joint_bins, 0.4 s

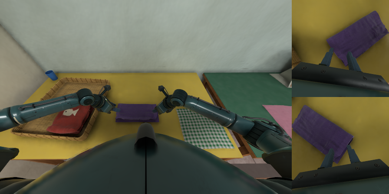R joints 40 37 -64 108 45 -66 16, 448 -69 71, 32 37 -88, 72 -69 -3, 42. L joints 53 58 -80 109 64 -46 6, 453 186 72, 31 -38 -87, -73 -68 4, 43. Torso joints 444. Base. Head 0 50. Camera 106 0 587, 64 0 -77, 0 -100 0

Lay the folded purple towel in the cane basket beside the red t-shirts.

120 117 138 127 111 109 184 107 120 121 137 132 105 113 200 100 128 128 128 128 128 128
